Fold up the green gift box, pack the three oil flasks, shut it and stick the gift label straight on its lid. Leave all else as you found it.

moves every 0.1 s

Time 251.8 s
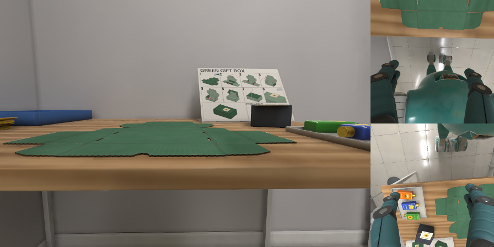C506 R553456281500600500400500503126t500425646i512574647m488574647e612418241 L475459277499600500600501498126t500575645i512426647m488426647e404423286 E501506

hold
R500498500 L500498500
R500494499e496489492 L500494499e504501507
R500488499e494479486 L500488499e506499511
R499482499501500500500e493473484 L500482500501500500500e506493509
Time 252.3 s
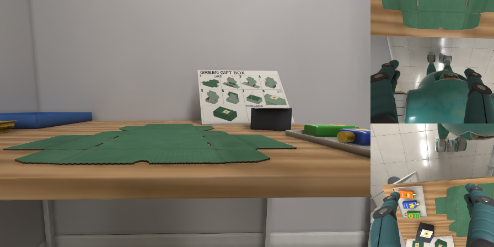C506 R553455281500600500400500503126t500425646i512574647m488574647e611417237 L476459276500600501600500497126t500575645i512426647m488426647e406426288 E501506

R500477500e491471484 L500477500e507489507
R500472499e489469484 L500473499e507487505
R500475499e491471487 L500476499e505485503
R500479500e493472489 L500479500e503483501
R500478500e492472488 L500478500e503482500
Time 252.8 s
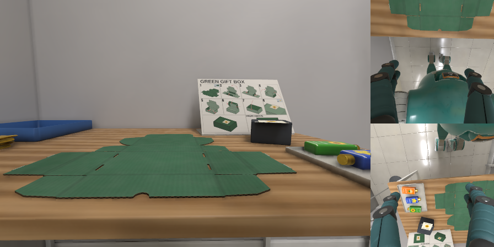C506 R553453279500600501400500503126t500425646i512574647m488574647e606411229 L476457275500600501600500497126t500575645i512426647m488426647e408429289 E501506

R500478500501500500500e492472488 L500478499501500500500e502482499
R500479499e493472488 L499479499e502481498
R499479499e493471489 L499479499e501480497
R499478499e493471491 L500478500e501480496
R500477499e495473492 L500477499e501479495
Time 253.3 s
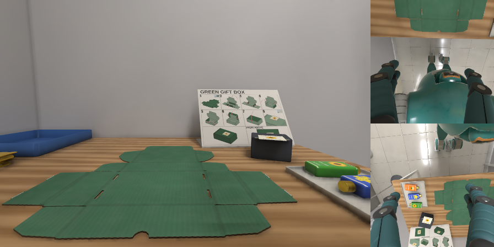C506 R553454277500600502400500503126t500425646i512574647m488574647e602410221 L475458273500600502600500497126t500575645i512426647m488426647e409433286 E501506

R500477499501500500500e497475494 L500478499e501479494
R500479500e498476496 L500480499501500500500e500480493
R500481500e499476497 L500480500e500481492
R500480500e499476498 L500479500e500481491
R500480500e499477498 L500481500e500482489
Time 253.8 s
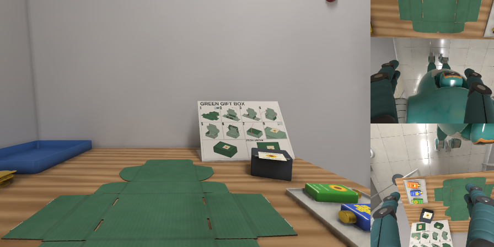C506 R553457275500600502400500503126t500425646i512574647m488574647e600412217 L475461271500600503600500497126t500575645i512426647m488426647e409437280 E501506

R500484501499500500500e498479500 L500485501499500500500e499485488
R500490502e497481501 L500490503e498489487
R500497505499500500500e498490503 L500496504498500500500e500497493
R500502504499500501500e500498505 L500501504e501504500
Re502503506
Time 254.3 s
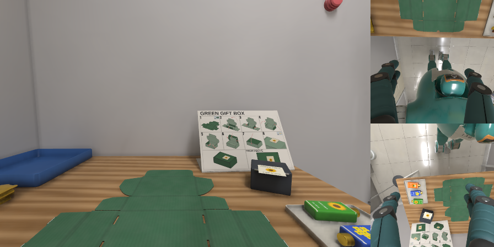C506 R553465276500600499400500503126t500425646i512574647m488574647e599414218 L475469272500600499600500497126t500575645i512426647m488426647e409444276 E501506

R500497500
L500497498
hold
B498502500
B490507502
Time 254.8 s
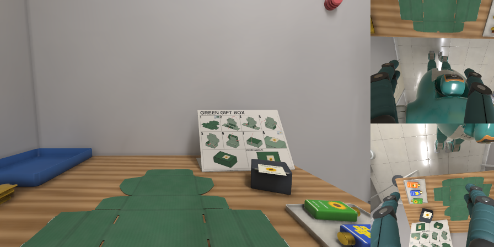C506 R553464276499600500400499503126t500425646i512574647m488574647e600414218 L475468272499600500600501497126t500575645i512426647m488426647e409444276 E501506

B478515504
R497497495500500499500 B468522506
B465525506
B470521505
B481513503
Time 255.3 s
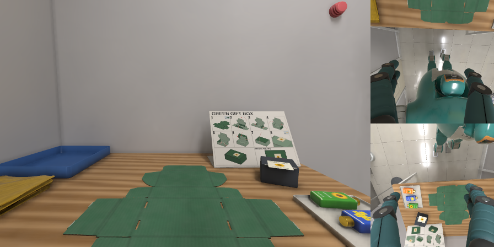C506 R553464275501600500400501503126t500425646i512574647m488574647e601414220 L475468271500600501600500497126t500575645i512426647m488426647e411444278 E501506

R505503506
hold
R503500503
hold
hold
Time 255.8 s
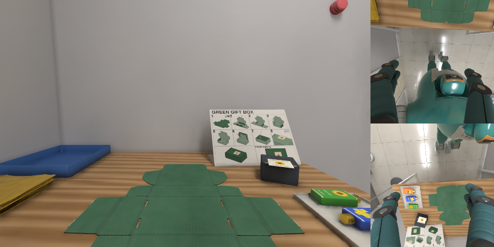C506 R553464276500600500400500503126t500425646i512574647m488574647e599414218 L475468271500600500600500497126t500575645i512426647m488426647e409444276 E501506

hold
hold
hold
hold
hold
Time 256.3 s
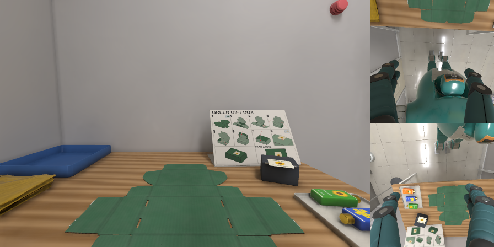C506 R553464276500600500400500503126t500425646i512574647m488574647e599414218 L475468271500600500600500497126t500575645i512426647m488426647e409444276 E501506

R500500500 L500500500 E500506
E499527
E498556
E497580
E497585
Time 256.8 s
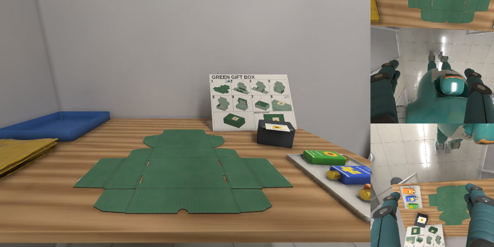C520 R553459276500600500400500502126t500425646i512574647m488574647e599408219 L475462271500600500600500499126t500575645i512426647m488426647e408438274 E500519

E497568
hold
hold
hold
hold
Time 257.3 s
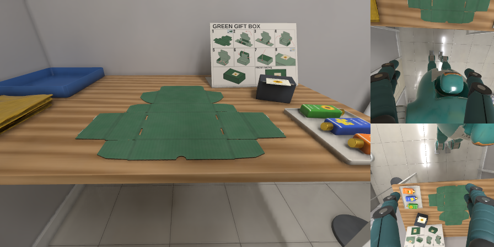C530 R552454277500600500400500500126t500425646i512574647m488574647e599404220 L475458271500600501600500500126t500575645i512426647m488426647e408433273 E500530

hold
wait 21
L501501499498500499500
L503503497496500497500
L506504496493501496500e497503500
L509504494490501494500e496503499
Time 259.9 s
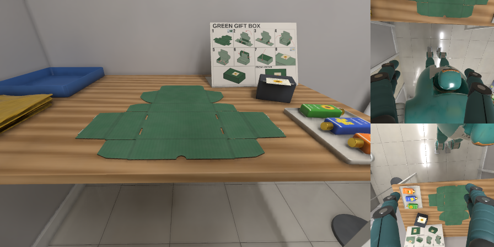C530 R552454277500600500400500500126t500425646i512574647m488574647e599404220 L477459269504600492600496499126t500575645i512426647m488426647e407435274 E500530

L512505493488500492500e495506500
L514505492485499489500e493509501
L517503492482499487500e492511501
L519500493480498485500e492511500
L522496495479495482500e490512499
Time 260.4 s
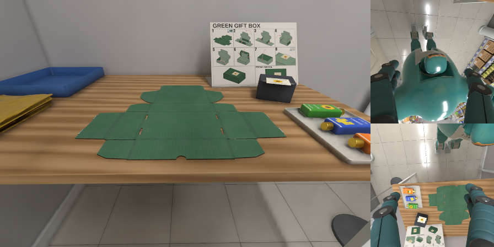C531 R552454277500600500400500500126t500425646i512574647m488574647e599404220 L486460264527589462596474507126t500575645i512426647m488426647e404439274 E500530

L524494499477493480500e489515499
L526488505476490478500e489516499
L526483514475486477500e488516497
L524481525474483476500e487518497
L521479538475479476500e486518496
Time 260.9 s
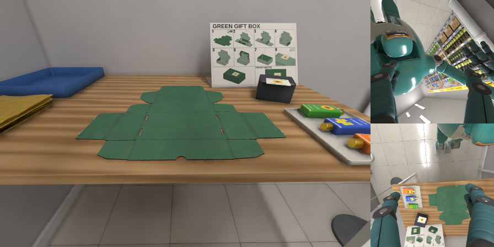C530 R552454277500600500400500500126t500425646i512574647m488574647e599404220 L501451271568545442573450547126t500575645i512426647m488426647e398448273 E500530

L516481553475474476500e485519495
L509486568474469477500e484519494
L498494583474465480500e484519492
L485506595474462483500e485520492
L471520602475458486500e484519490
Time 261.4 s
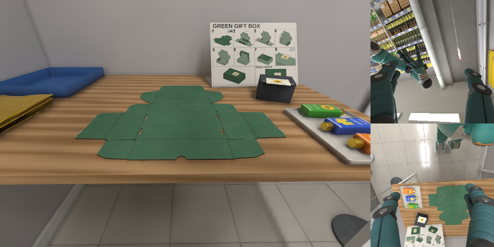C530 R552454277500600500400500500126t500425646i512574647m488574647e599404220 L502447315599494490508469595126t500575645i512426647m488426647e390457270 E500530

L456539605474456490500e484519490
L442552602473456494500e486518490
L434559592472457496500e490517492
L434558579471460495500e495516495
L441552566470463492500
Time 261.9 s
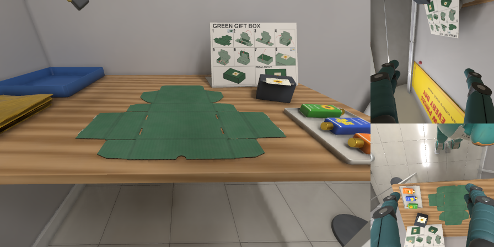C530 R552454277500600500400500500126t500425646i512574647m488574647e600404220 L470476367576501565436521574126t500575645i512426647m488426647e384467266 E500530

L453542556470467488500
L464533547471469484500
L472527539472471480500
L476526530473472478500e518513514
L479527523475473478500e519511513
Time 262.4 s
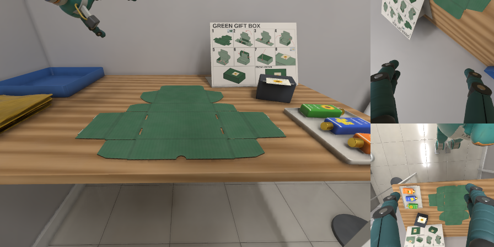C530 R552454277500600500400500500126t500425646i512574647m488574647e599404220 L450495390535527590427568508126t500575645i512426647m488426647e391474271 E500530

L482529516477474479500
L485531508477475480500
L488533502478476482500
L491532498480478484500
L493531494482480485500
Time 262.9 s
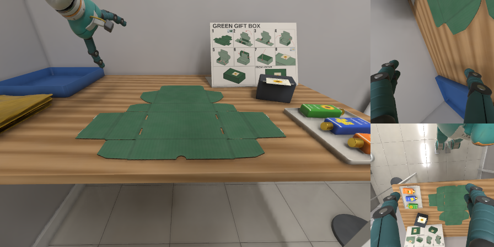C530 R552454277500600500400500500126t500425646i512574647m488574647e599404220 L442513392510556582463579451126t500575645i512426647m488426647e401480277 E500530

L495529491483482487500
L497526489484484489500
L500522489486486491500e512508505
L501518490489488493500e511508504
L501516490491490495500
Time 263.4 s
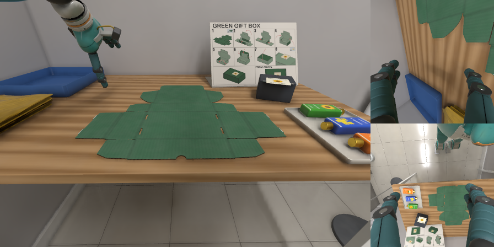C531 R552454277500600500400500500126t500425646i512574647m488574647e599404220 L441526386501574567493567426126t500575645i512426647m488426647e407484279 E500530

L500510492493492496500
L500509494495495497500
L500505497497498498500
hold
hold
hold
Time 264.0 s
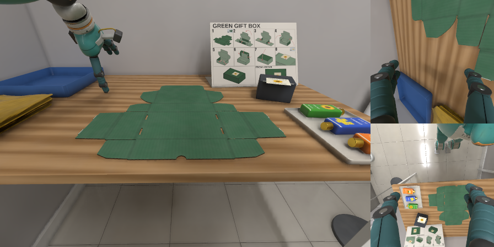C530 R552454277500600500400500500126t500425646i512574647m488574647e599404220 L441529384500579562501562421126t500575645i512426647m488426647e409484280 E500530

hold
R500499500500500502500
R501498501500499504500
R502497502501498507500e507503496
R503496503502498510500
R503495504502497513500e515508492
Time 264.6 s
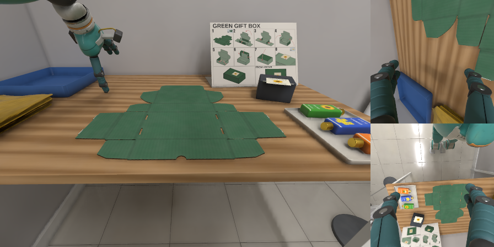C530 R553453278490599501401490498126t500425646i512574647m488574647e603406219 L441529384500579562501562421126t500575645i512426647m488426647e409484280 E500530

R504494506503496515500e516509492
R505491508505496517500e520512491
R506488509506495520500e522515490
R508488511507495523500e524519491
R509486514510495525500e527524491
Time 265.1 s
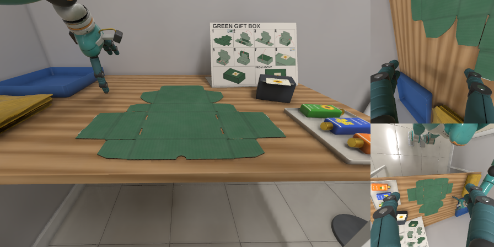C530 R555448283456590508410457487126t500425646i512574647m488574647e614413214 L441530384500579561501561421126t500575645i512426647m488426647e409485280 E500530

R511483515512495527500e528527491
R514483518514496528500e528531494
R517482521515497529500e527535496
R519482524517499530500e526538499
R522484527518501530500
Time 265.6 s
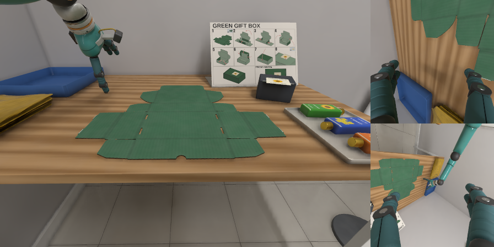C530 R562438294417550524444424465126t500425646i512574647m488574647e629431211 L441529384500579561501561421126t500575645i512426647m488426647e409485280 E500530

R526486530519503530500e522545505
R528493535517506530500e519548511
R527498540516508529500e516553516
R524504544515510528500e511551521 L500498501
R522515548511512526500e504550525
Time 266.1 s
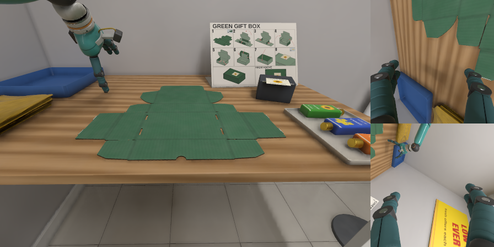C530 R575433314409490541483420443126t500425646i512574647m488574647e638457218 L441529384500579562501562421126t500575645i512426647m488426647e409484280 E500530

R517527554506514524500e499552529
R512538562498516524500e493550532
R509557571486517524500e488547535
R504566576478518521500e483540536
R503564575475520516500e480531535
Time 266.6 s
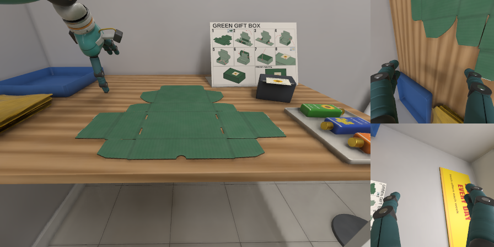C530 R582458350437464569503410456126t500425646i512574647m488574647e633482236 L441529384500579561501561421126t500575645i512426647m488426647e408485280 E500530

R505553567476520510500e479521533
R506548559475519506500
R502548552475517504500
R497548545475515503500
R491549537474513502500
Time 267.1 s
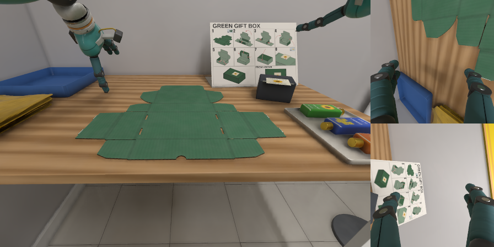C530 R582486382466495594506400497126t500425646i512574647m488574647e621490254 L441529384500579562501562421126t500575645i512426647m488426647e409484280 E500530

R486547529475511501500e474504527
R483545521476510499500
R480542514476508498500
R478538509477507497500
R477534504479506496500
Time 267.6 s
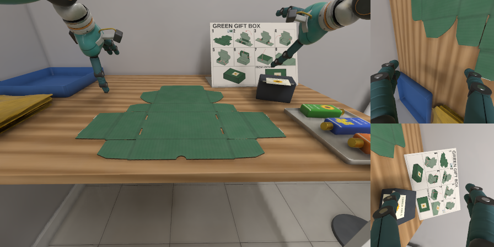C530 R573509392481534592507407536126t500425646i512574647m488574647e606491268 L441529384500579562501562421126t500575645i512426647m488426647e409484280 E500530

R476530500481504496500
R477525496482503496500
R479521494483503495500
R481517492485502495500
R484514491487502495500
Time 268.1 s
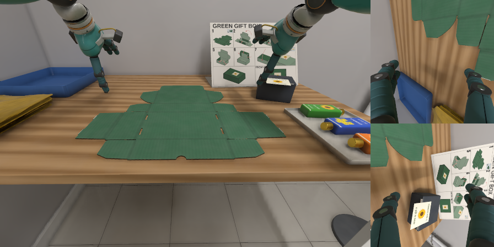C530 R561524390491564576504424564126t500425646i512574647m488574647e594488277 L441529384500579562501562421126t500575645i512426647m488426647e409484280 E500530

R488511492489501495500
R490508492491501496500
R494506493492501497500
R495504495494500497500
R498503496496500497500
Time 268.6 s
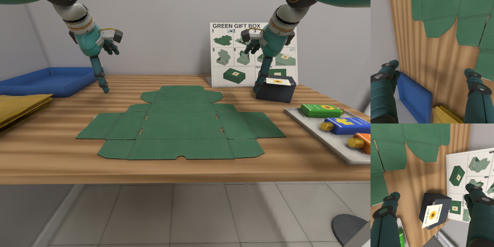C530 R555530385498578563500437578126t500425646i512574647m488574647e587485280 L441529384500579562501562421126t500575645i512426647m488426647e409484280 E500530

hold
hold
R499500500t500501500i500499500m500499500 Lt500499500i500501500m500501500
R499501500t500509500i500491500m500491500 L500501500t500491500i500509500m500509500
R500503500t500512500i500488500m500488500 L500503500t500488500i500512500m500512500
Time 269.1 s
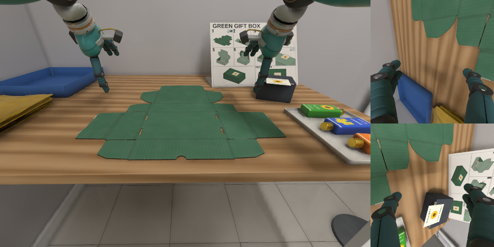C530 R555530385499579562499438579120t500431646i512568647m488568647e587485281 L441529384500579562501562421120t500569646i512432647m488432647e409485280 E500530

R500505500t500511500i500489500m500489500 L500505500t500489500i500511500m500511500
R500505500t500508499i500490499m500490499 L500505500t500492500i500511500m500511500
R500505500t500506500i500489500m500489500 L500505500t500494500i500511500m500511500
R500505500t500506500i500489500m500489500 L500506500500499500500t500494500i500511500m500511500
R500506500t500506500i500488499m500488499 L500507500t500494500i500511500m500511500
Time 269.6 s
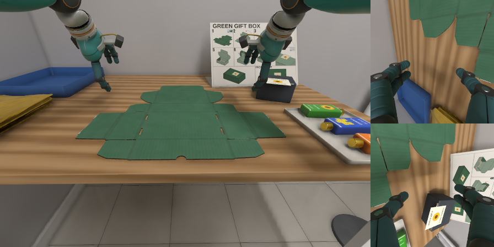C530 R555533385499578562499438578090t500443646i512550647m488550647e586486280 L441532384499579562501562421090t500556646i512450647m488450647e409486280 E500530

R500507500t500507500i500496500m500496500 L500506501t500493499i500505499m500505499
R501507500499501500500t500508500i500495499m500495499 L500506501t500492500i500504500m500504500
R501507501t500509499 L500506500t500492500i500504499m500504499
R500507501t500501500i500496500m500496500 L500507500t500500501i500504500m500504500
R499507500t500511500i500488499m500488499 L500507500t500490500i500512499m500512499
